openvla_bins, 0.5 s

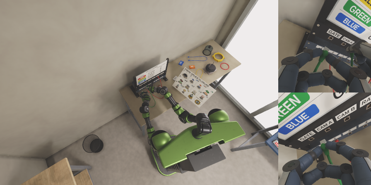R 95 -63 1704, -42 -22 88, 91 -9 41, 0, tips 0 -12 148, 12 10 144, -12 -22 97. L 47 9 1676, -25 -52 81, 75 -64 -18, 0, tips 0 10 146, 12 -13 147, -12 22 97. Base. Camera 2552, -5 -44 -89

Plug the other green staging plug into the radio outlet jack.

196 92 157 120 117 99 0 128 128 128 128 128 128 128 128 128 135 124 209 94 137 116 0 128 128 128 128 128 128 128 128 128 128 128 128
